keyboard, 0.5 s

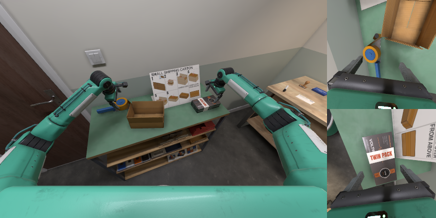R 364 559 634, -6 98 16, -31 -17 93, 110. L -296 491 524, 0 93 37, 3 37 -93, 110. Base. Head 0 48. Camera 690, 0 75 67, 100 0 0

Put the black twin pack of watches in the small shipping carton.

R> a1 f24 w2
